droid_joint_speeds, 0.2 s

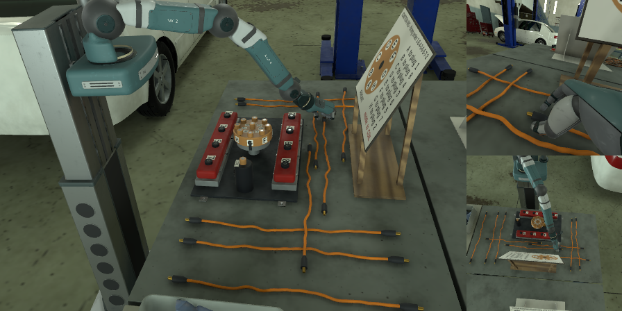R joints -25 94 53 -15 45, 701 342 870, 10 52 -85, 99 -16 2, 16, tips 15 25 125, 15 68 125, 6 44 74. Torso joints 890. Base. Camera 550 -1118 1660, -12 83 -55, 99 10 -7

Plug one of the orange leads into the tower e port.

[0.01, 0.03, -0.04, 0.00, 0.00, 0.83, 0.000, 0.000, 0.000, 0.000, 0.000, 0.000, 0.000, 0.000, 0.000, 0.000, 0.000, 0.000, 0.00]
